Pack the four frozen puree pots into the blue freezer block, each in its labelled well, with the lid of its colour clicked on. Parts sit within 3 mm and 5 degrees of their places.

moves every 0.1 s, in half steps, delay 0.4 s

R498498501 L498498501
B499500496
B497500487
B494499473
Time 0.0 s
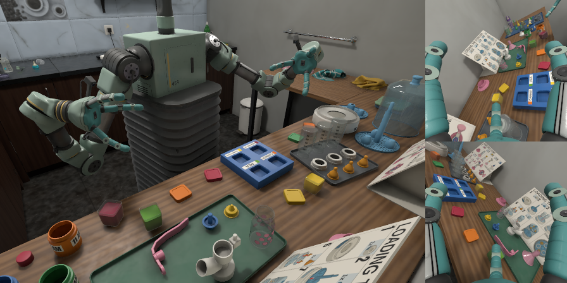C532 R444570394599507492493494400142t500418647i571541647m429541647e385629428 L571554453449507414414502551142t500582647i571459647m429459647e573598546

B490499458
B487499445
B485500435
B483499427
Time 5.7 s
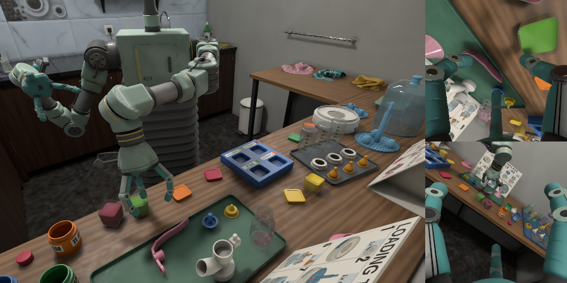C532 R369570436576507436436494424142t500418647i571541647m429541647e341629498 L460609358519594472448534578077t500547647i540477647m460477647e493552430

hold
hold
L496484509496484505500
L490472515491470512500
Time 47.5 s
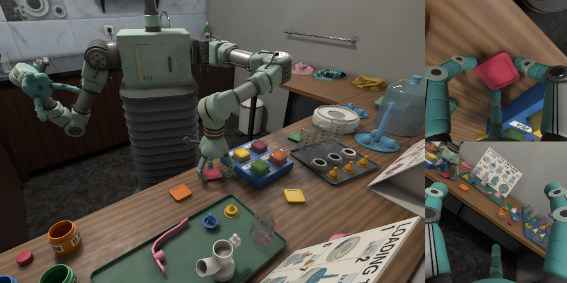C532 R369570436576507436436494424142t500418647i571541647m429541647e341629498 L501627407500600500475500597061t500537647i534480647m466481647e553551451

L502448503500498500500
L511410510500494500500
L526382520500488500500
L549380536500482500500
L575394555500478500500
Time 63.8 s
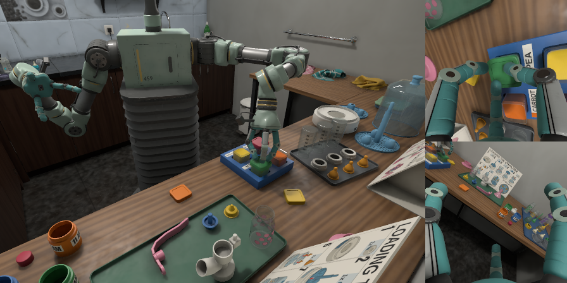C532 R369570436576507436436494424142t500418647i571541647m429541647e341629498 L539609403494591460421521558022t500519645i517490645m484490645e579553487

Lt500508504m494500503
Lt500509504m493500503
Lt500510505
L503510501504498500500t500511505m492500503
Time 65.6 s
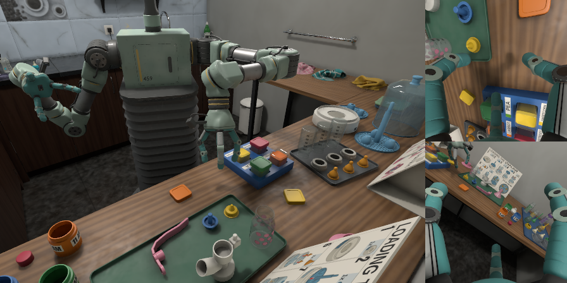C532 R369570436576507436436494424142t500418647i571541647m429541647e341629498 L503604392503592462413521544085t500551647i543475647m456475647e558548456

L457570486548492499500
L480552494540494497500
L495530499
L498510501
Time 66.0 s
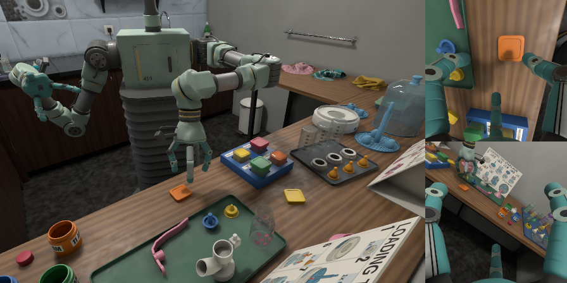C532 R369570435576507436436494424142t500418647i571541647m429541647e341629498 L481610386498597475409509540084t500550647i543475647m456475647e540552442

hold
hold
hold
hold
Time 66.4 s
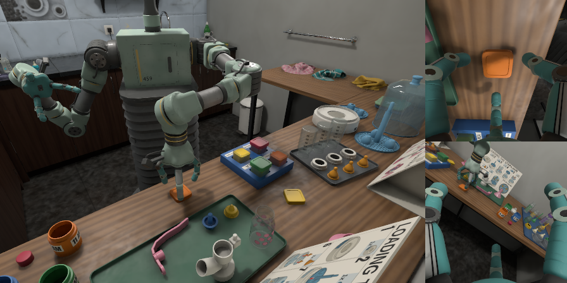C532 R369570435576507436436494424142t500418647i571541647m429541647e341629498 L476620385500600499407500537084t500550647i543475647m456475647e526555435

hold
L504498502
hold
hold
L504498502
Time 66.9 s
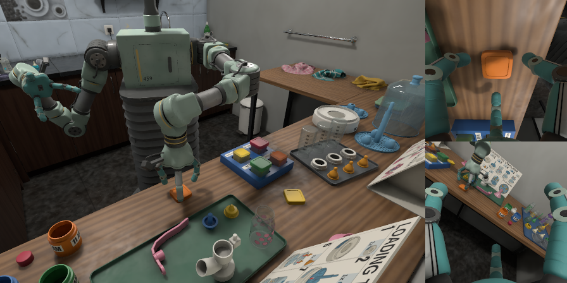C532 R369570435576507436436494424142t500418647i571541647m429541647e341629498 L475621385500600500407500537084t500550647i543475647m456475647e525555435

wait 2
L499516503501502502500
L498532504e493530500
L497540507e493534500
L499536505e493532500
L499520503e492520498
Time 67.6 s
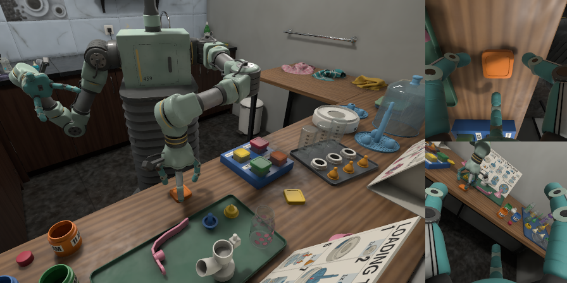C532 R369570436576507436436494424142t500418647i571541647m429541647e341629498 L476621385500600500407500537084t500550647i543475647m456475647e525555435

hold
hold
hold
Lt500492500i493505500m507504500
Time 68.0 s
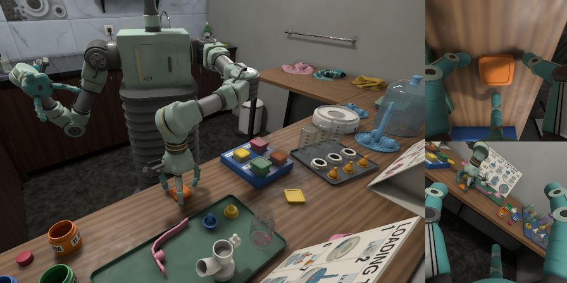C532 R369570435576507436436494424142t500418647i571541647m429541647e341629498 L475627385500600500407499538084t500550647i543475647m456475647e525560435

Lt500488500i490506500m510506500
Lt500488500i490506500m510506500
Lt500488500i490506500m511506500
Lt500497499i496502499m504502499
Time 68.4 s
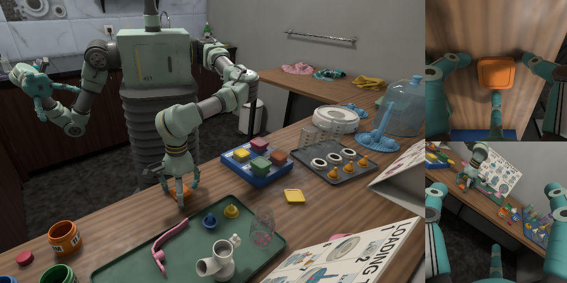C532 R369570436576507436436494424142t500418647i571541647m429541647e341629498 L475628385500600500407500538082t500549647i542475647m457476647e525561435

Lt500492497i488507497m510505497
L502500503t500485495i480513493m517510494
Lt500482494i477514491m520512492
L502484503496500500500m519511493
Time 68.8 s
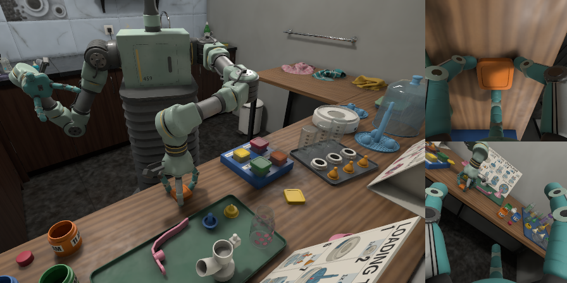C532 R369570436576507436436494424142t500418647i571541647m429541647e341629498 L475627385500600500407500538061t500538647i535479647m467481647e525561435

L503456505487500501500i478514492
L515420510476500503500i479515492m518510494
L535392519465500504500
L562388530460500503500
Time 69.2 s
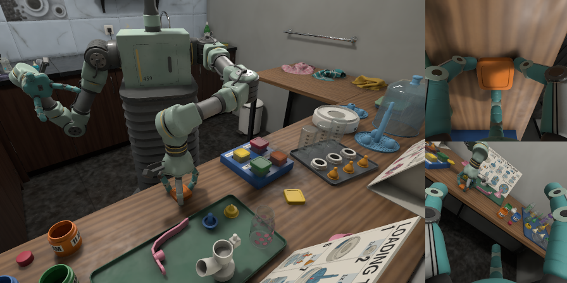C532 R369570435576507436436494424142t500418647i571541647m429541647e341629498 L475628385500600500407500538058t500537646i533480646m469483646e525561436

L591400543456500501500
L613424551458500497500e630472585
L626446558464500494500e624484594
L632462561473498490500i479516492m518509494e613490598
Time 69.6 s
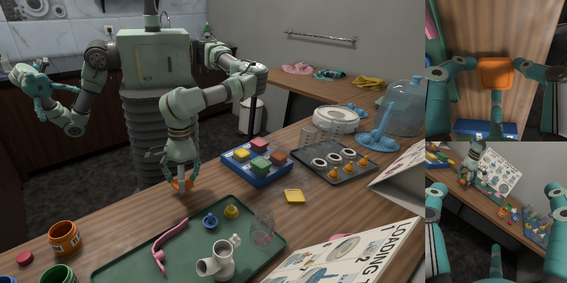C532 R369570435576507436436494423142t500418647i571541647m429541647e341629498 L479614387498599484407504538058t500536646i533480646m469483646e536554440

L635472561483498487500
L637480560493496485500
L638486559501498486500
L638492559508498486500
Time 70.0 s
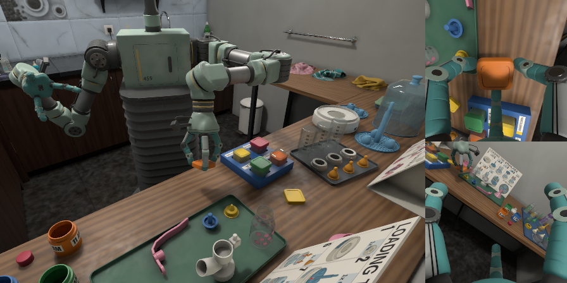C532 R369570436576507436436494423142t500418647i571541647m429541647e341629498 L498603394501593463408515535058t500536646i533480646m469482646e557549454

L638496559514498489500
L639500556522498494500i480517492
L639506556531498498500
L634512552538498505500
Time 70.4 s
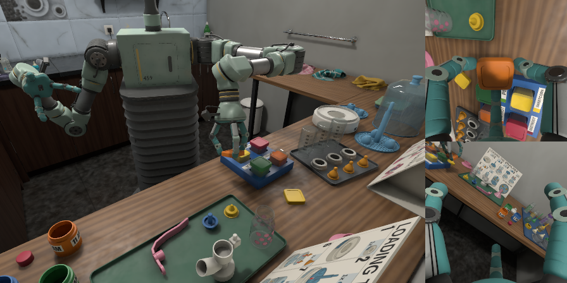C532 R369570436576507436436494423142t500418647i571541647m429541647e342629498 L518601402507591460408522534058t500537646i533480646m469482646e568547467

L625522549541498510500
L603530539542500515500
L573538528539500518500
L543536516533500515500
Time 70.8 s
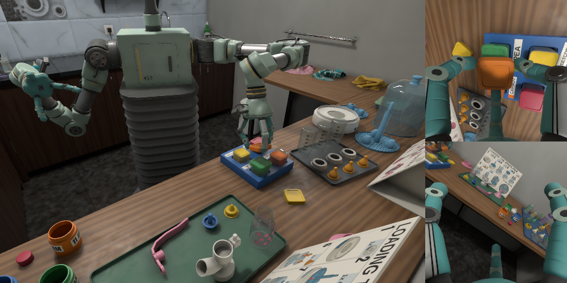C532 R369570436576507436436494423142t500418647i571541647m429541647e342629498 L540601411511595472409521536058t500537646i534481646m470482646e577545482

L519524508521500511500
hold
hold
hold
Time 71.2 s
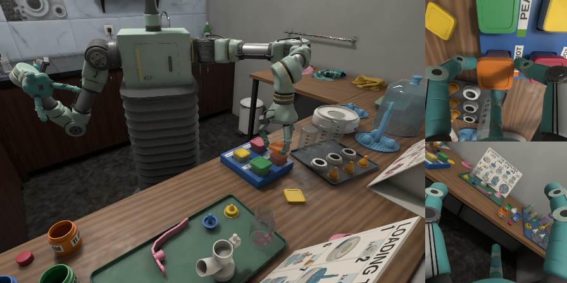C532 R369570436576507436436494424142t500418647i571541647m429541647e342629498 L556607418503600494408505538058t500537646i534481646m470482646e579545488

hold
hold
hold
hold
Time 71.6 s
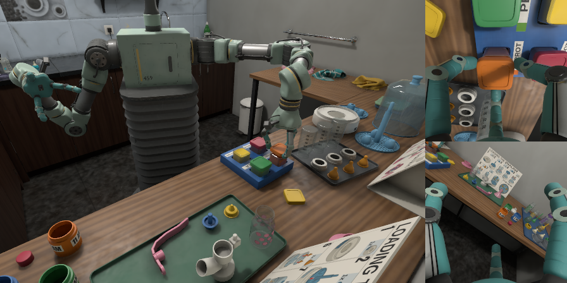C532 R369570436576507436436494424142t500418647i571541647m429541647e342629498 L558609419499600501408499538058t500537646i534481646m470482646e579546486

L498496501
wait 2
L495504503499498498500
L493510504
L491518505i479517492m516510495
L496520505
L498520504
L499514503
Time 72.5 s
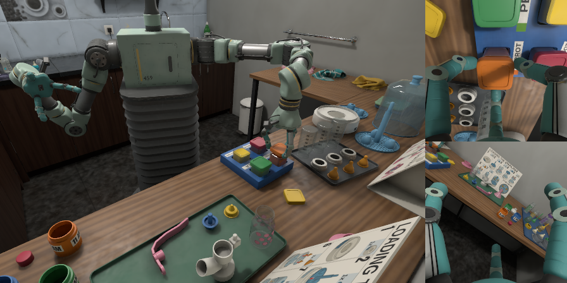C532 R369570436576507436436494424142t500418647i571541647m429541647e342629498 L557609418500600501408499538058t500537646i534481646m470482646e578546485

hold
L498502501
hold
hold
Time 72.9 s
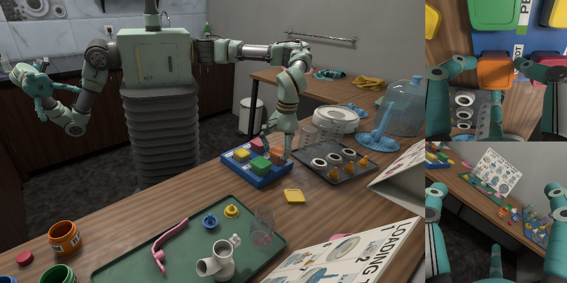C532 R369570436576507436436494424142t500418647i571541647m429541647e342629498 L557612419500600500407500538058t500537646i534481646m470482646e579547485

L499498503t501487496i484513494m512507496
L499496503t500495499i494505499m504502499
Lt500501500i501500500m499500500
Lt500502500i502499500m498499500
Lt500503500i502499500m498499500
L498494501t500504500i503498500m497498500
L498478501t500507500i506496500m492496500
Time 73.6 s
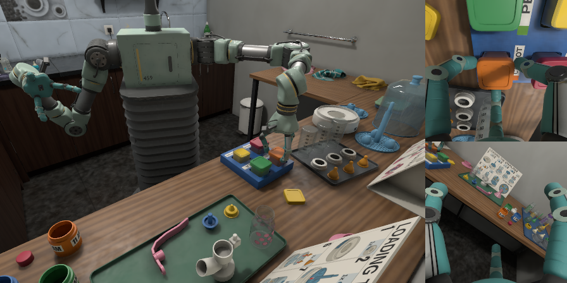C532 R369570436576507436436494424142t500418647i571541647m429541647e342629498 L557613419500600500407500538060t500538646i535481646m469482646e579548485

L498462501497498499500t500496500i496502500m503502500
L499456503488492496500t500489500i490506500m510506500
L501464502477486493500i490506500m510506500
L501476502470482490500t500489500i490506500m510506500
L503486501465480488500t500489500i490506500m509505500
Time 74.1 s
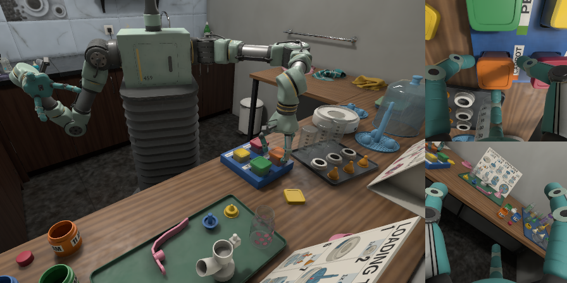C532 R369570436576507436436494424142t500418647i571541647m429541647e342629498 L557613419500600500407500538069t500543646i539478646m465480646e578547485

L501492502463478489500t500490500i490506500m504502500
L501498502463478489500t500496500i495502500m504502500
L500504500463478492500m500500501
L500508500465480493500t500496499i495503498m506504498
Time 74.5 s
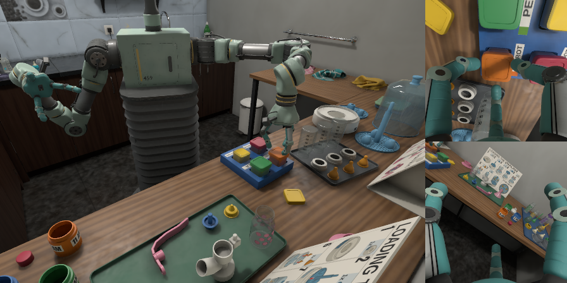C532 R369570436576507436436494424142t500418647i571541647m429541647e342629498 L557607418504599489405508530044t500530646i528484647m475486646e581546491

L500520500475486497500t500499500i498501500m502501500
L498528501t500496499i494504498m506503498
L499532503t500501501i501499501m499499501
L499530503i501499501
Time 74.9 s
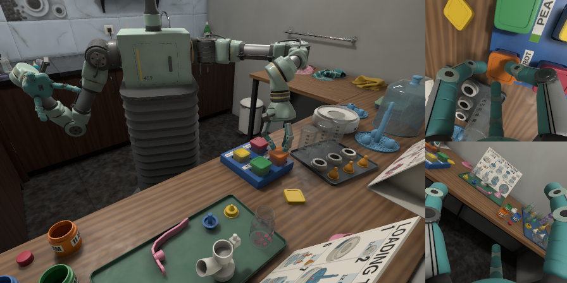C532 R369570436576507436436494424142t500418647i571541647m429541647e342629498 L557607418512595470403518516032t500523646i521488647m479488647e583549499

L502528503m496499502
L504526502502500499500t500505502m495500502
Lt500506503
Lt500507504m494501503
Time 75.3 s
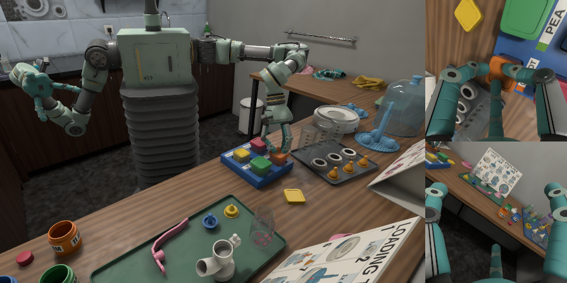C532 R369570436576507436436494424142t500418647i571541647m429541647e342629498 L557609417515591462402520510022t500519645i518490646m484489645e583552501

Lt500508504m493501503
Lt500509504m492501503
L504510502t500510504
L505482501505500501500t500511505m491501504
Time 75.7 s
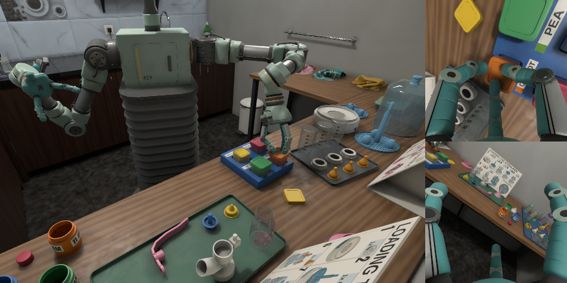C532 R369570436576507436436494423142t500418647i571541647m429541647e342629498 L557610417515591461403520509023t500518644i519489647m484488645e583552501

L509462480513496506500t500521504i507496500m482497503
L513452443523492512500t500532502i515492500m473490502
L513456406530488515500t500530498i521488500m475486499
L514472384533488515500t500515498i519489500m486488498
L515494377530488515500t500502499m496494499
L515512386527490514500m501498499
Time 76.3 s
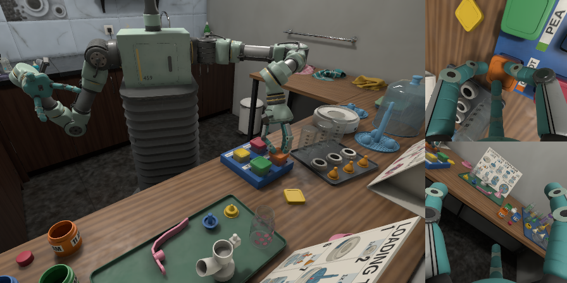C532 R369570435576507436436494423142t500418647i571541647m429541647e342629498 L558608417514592464402519509034t500527648i520488647m477489648e583551500

L516526395523490512500t500497500
L516546414522490510500
L513566432520490509500
L508574455516492507500
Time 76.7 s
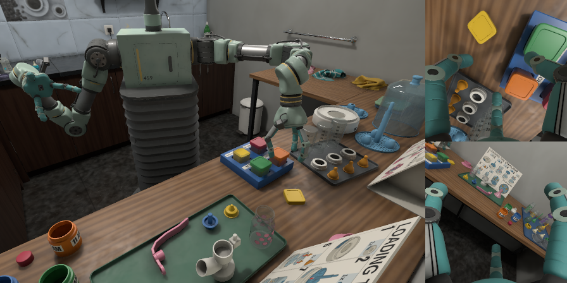C532 R369570435576507436436494424142t500418647i571541647m429541647e342629498 L560604398507598483400508505085t500552647i542476647m456475647e573546474

L506570475511496503500
L504552491505498501500
hold
hold
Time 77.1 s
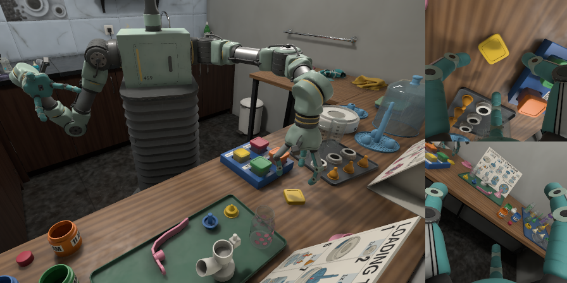C532 R369570436576507436436494424142t500418647i571541647m429541647e342629498 L562610385502600495400502501084t500550647i543475647m457475647e562548459

hold
hold
L499516503
L500534504
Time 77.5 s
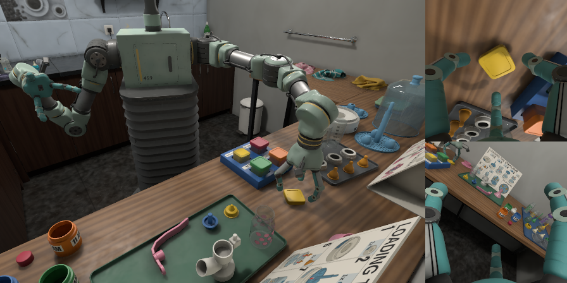C532 R369570436576507436436494424142t500418647i571541647m429541647e342629498 L563620382500600500400500499084t500550647i543475647m457475647e554554452

L499542505
L500536504
L499522503
L499510503
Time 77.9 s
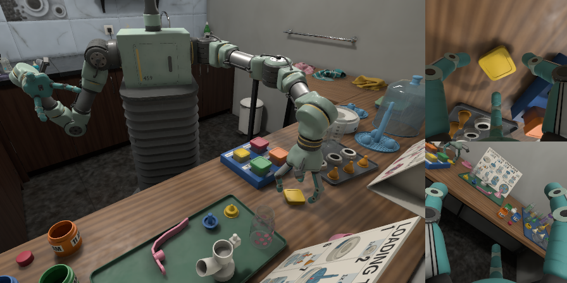C532 R369570436576507436436494424142t500418647i571541647m429541647e342629498 L563621382500600500400500499084t500550647i543475647m457475647e554554452

hold
hold
hold
hold
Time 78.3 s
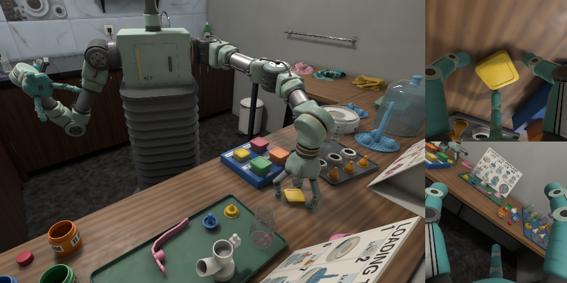C532 R369570436576507436436494424142t500418647i571541647m429541647e342629498 L563628382500600500400500499084t500550647i543475647m457475647e553558452

hold
L501498506i500501500
hold
hold
Li499500500
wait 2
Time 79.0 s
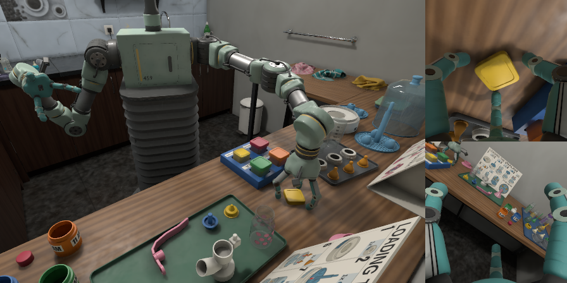C532 R369570436576507436436494424142t500418647i571541647m429541647e342629498 L563628382500600500400500499084t500550647i544475647m457475646e554558452

Lt500492500i492504500m507504500
Lt500488500i489505500m511506500
Lt500488500i489506500
Lt500489500i489506500m510506500
Lt500496499i496502499m504502499
Lt500491497i488507496m512507496
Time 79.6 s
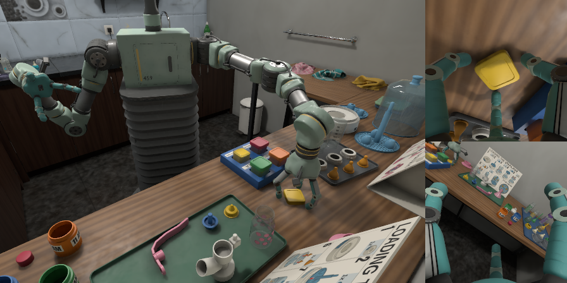C532 R369570436576507436436494424142t500418647i571541647m429541647e342629498 L563628383500600500400500499076t500546647i541477647m460477647e554558452

Lt500485495i480512493m520511493
Lt500483495i477513492m522513492
L498482504500502500500t500484495m522512492
L498452504500504500500
L493414511500512500500
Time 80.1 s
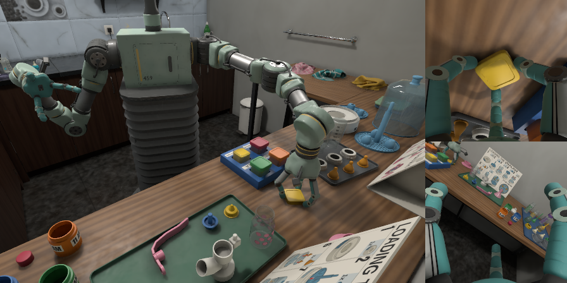C532 R369570436576507436436494424142t500418647i571541647m429541647e342629498 L563628383500600500400500499060t500537647i534480647m467481646e554558452

L483384522500524500500
L465380542500536500500
L447396562500544500500
L431422579500548500500
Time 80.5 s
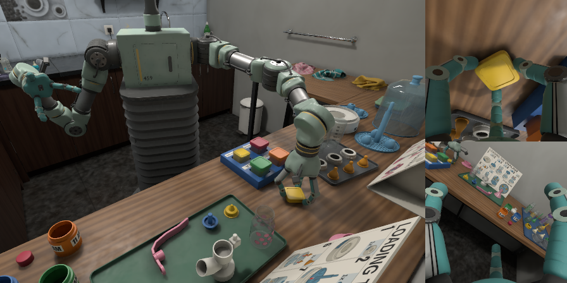C532 R369570435576507436436494424142t500418647i571541647m429541647e342629498 L563624383500600500400500500058t500536646i533481646m467482646e554557452

L421446590501550502500
L415464595501550502500i477511492m523510492
L411478600501552502500
L409490601500552500500e531502544
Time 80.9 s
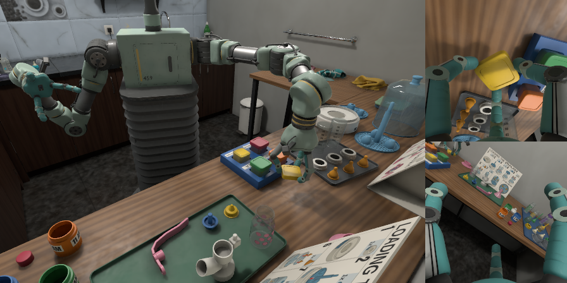C532 R369570436576507436436494423142t500418647i571541647m429541647e342629498 L556605391500600499403501523058t500536646i533481646m467482646e563544461

L411500600500552500500e524506537
L417510594501550502500
L425522585503550501500
L441532568503546501500
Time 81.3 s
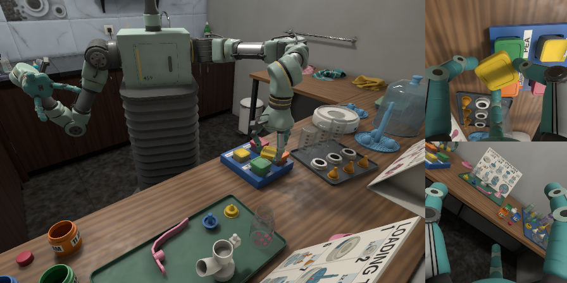C532 R369570436576507436436494423142t500418647i571541647m429541647e342629498 L544601404500600499411501546058t500535646i533481646m468482646e569541469

L459544548501540502500
L475540529501530502500
L489526513
hold
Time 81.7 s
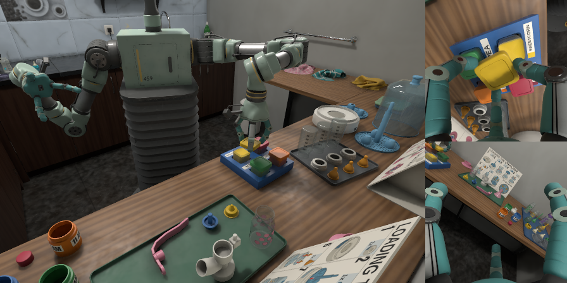C532 R369570436576507436436494424142t500418647i571541647m429541647e341629498 L531603418500600499428501569058t500535646i533481646m468482646e573542475

hold
hold
hold
hold
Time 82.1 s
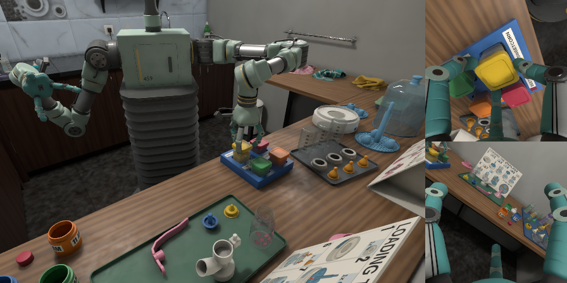C532 R369570436576507436436494424142t500418647i571541647m429541647e341629497 L526609423500600500440500580058t500535646i533481646m468482646e573545476

hold
L500498500i476510492m523510492
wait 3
L500502500
L498510501499502498500
L498516501
L498520501
L498518501m524509492
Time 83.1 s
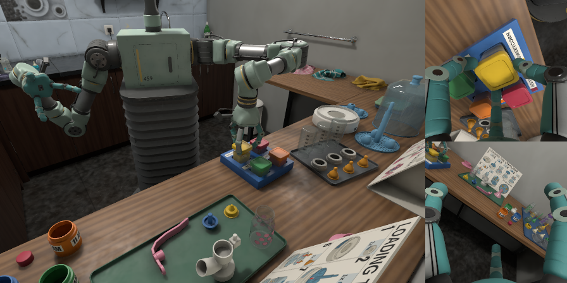C532 R369570436576507436436494424142t500418647i571541647m429541647e341629497 L526609423500600500440500580058t500535646i533481646m467482646e573545475

L501514502
L501508502
L501502502498500501500
hold
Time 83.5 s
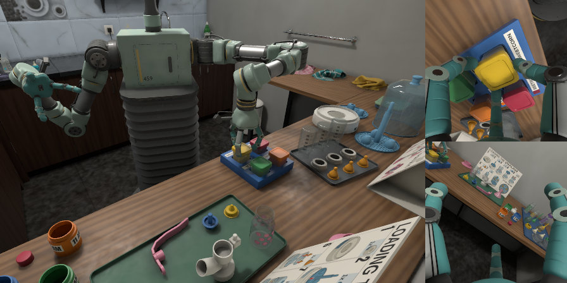C532 R369570436576507436436494424142t500418647i571541647m429541647e341629497 L526612422500600500441501581058t500535646i533481646m467481646e573546475

hold
hold
L501498502t500493498i487505497m513505497
L501496502t500499500i499500500m501500500
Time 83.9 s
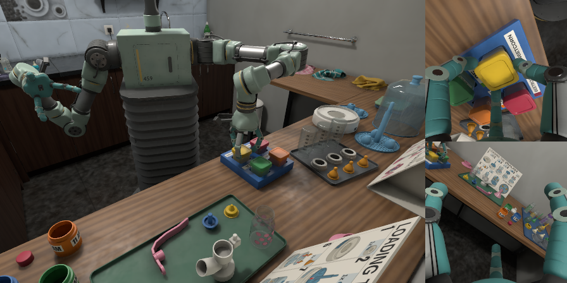C532 R369570436576507436436494424142t500418647i571541647m429541647e341629497 L526613422500600499441501580058t500535646i533481646m468481646e573547475

Lt500501500i501499500m499499500
L499496503t500503500i502499500m498499500
Lt500504500i503499500m497498500
L499494503t500509500i506496500m494496500
L499478503i505497500
L501462502t500495500i496503500m504502500
L498456501489494502500t500488500i490506500m510506500
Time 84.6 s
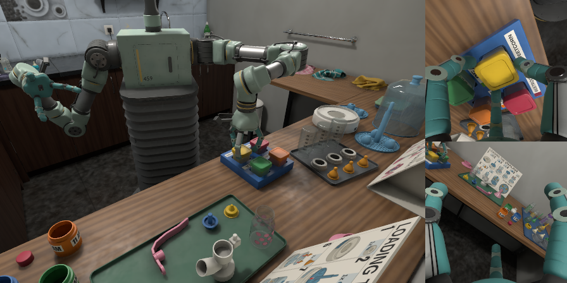C532 R369570436576507436436494424142t500418647i571541647m429541647e341629497 L526613422500600499441501581064t500538646i536479647m465480646e573547475

L498466501479486503500i490506500m510506500
L498478501469480507500t500489500i489506500m510506500
L499486503466478509500t500489500i489506500m510506500
L501492502467478511500t500490500i490506500m510506500
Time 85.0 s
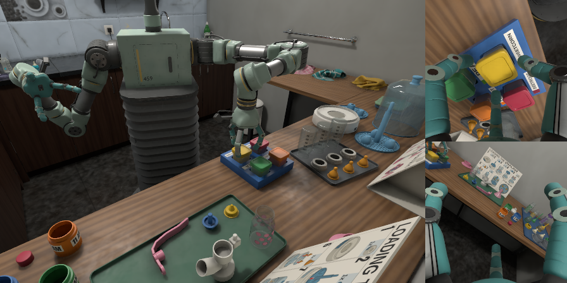C532 R369570436576507436436494424142t500418647i571541647m429541647e341629497 L526610422500600499441501581068t500541646i537478647m463478646e573546475

L499498503467480511500t500496499i494504498m506504498
L498504501467480511500t500498500i497502500m502501500
L498510501468480512500t500497499i495503498m504502498
L498520501476486510500t500491497i488507495m511506495
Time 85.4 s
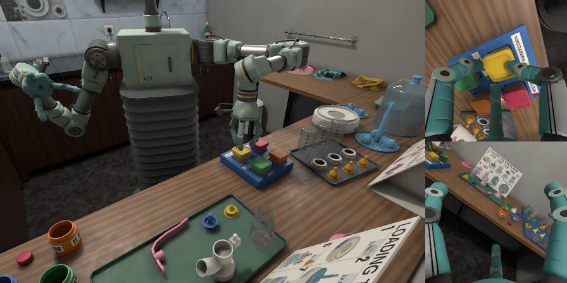C532 R369570436576507436436494423142t500418647i571541647m429541647e341629497 L526606422497598481431512572035t500524646i523487647m477487647e577547483

L499528503t500499500i498501500m502501500
L499532503t500495499i493504498m506504498
L499530503t500505502i506496503m495497503
L501526502t500506503
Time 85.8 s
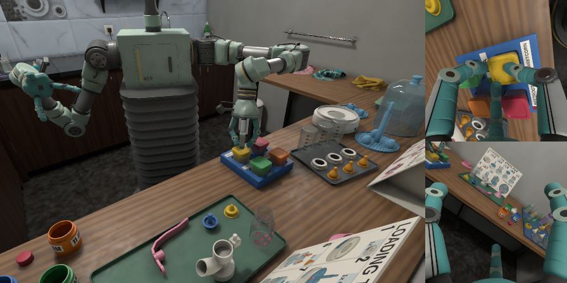C532 R369570436576507436436494423142t500418647i571541647m429541647e341629497 L526607421495594465424519562026t500521645i518490645m481489645e580550489

L504524500t500509505m493497504
Lt500511505m492496504
Lt500512506m491496505
Lt500514506m490495505
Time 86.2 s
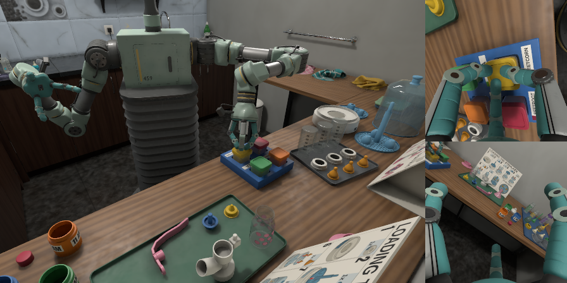C532 R369570436576507436436494424142t500418647i571541647m429541647e341629497 L525610421493592460422520560016t500515643i515492645m487492643e581554492

Lt500515507m488494506
Lt500516507m487494506
Lt500517507m486493506
L503518501t500518507m485493506
L504494502t500519507m484492506
L501462506t500524506i504498500m480489505
